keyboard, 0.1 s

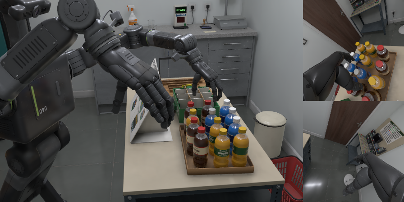R -31 272 522, 0 100 0, 92 0 -38, 96, tips 15 -12 123, 21 106 124, 4 106 125, -13 107 122, -28 104 102. L 197 492 1075, -1 100 1, -79 -1 61, 83, tips 15 0 124, 24 -96 126, 6 -99 126, -10 -40 66, -22 -39 59. Base. Camera 731, -2 43 90, 100 4 0

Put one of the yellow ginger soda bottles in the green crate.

L> a5 f2 w1 q5 x20 thumb 0 -5 0 index 0 4 0 middle 0 5 0
